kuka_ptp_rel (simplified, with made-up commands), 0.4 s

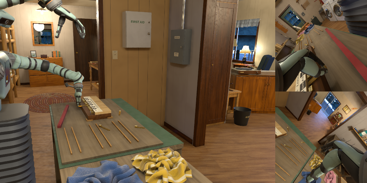R joints 28 133 3 93 155 -91 39, 379 -412 521, 0 0 -100, 100 0 0, 81, tips 13 -10 103, 18 89 104, 3 90 105. L joints 66 55 -72 88 130 -63 -40, 475 145 60, -6 0 -100, 0 100 0, 2, tips 13 -29 105, 13 -50 106, 5 -37 56. Torso joints 287. Base. Camera 256 -1380 506, 40 89 -23, 91 -40 1

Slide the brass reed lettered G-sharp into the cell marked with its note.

L: PTP_REL {A1 1.33, A2 -4.65, A3 1.19, A4 -9.83, A5 3.40, A6 -4.62, A7 -3.16}
L: GRIP(0.0)
